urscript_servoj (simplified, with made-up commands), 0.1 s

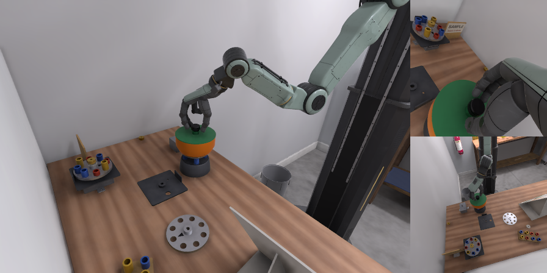R joints 0 26 94 -27 -94 42, 699 -81 1053, 0 0 -100, 64 -77 0, 41, tips 19 26 148, 31 86 150, 8 86 150, -14 49 77. Torso joints 783. Base. Camera 922 596 1401, -31 -82 -48, -94 34 3
servoj([0.0002, 0.4453, 1.6449, -0.4796, -1.6333, 0.7291])
rq_move(165)
set_thumb([0.019, 0.026, 0.148])
set_index([0.031, 0.086, 0.150])
set_middle([0.008, 0.086, 0.150])
set_ring([-0.014, 0.049, 0.077])
set_torso([0.783])
set_base([0.000, 0.000, 0.0000])

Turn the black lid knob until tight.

servoj([-0.0018, 0.4457, 1.6448, -0.4808, -1.6342, 0.7310])
rq_move(166)
set_thumb([0.020, 0.026, 0.148])
set_ring([-0.014, 0.049, 0.079])
set_base([0.000, 0.000, -0.0003])
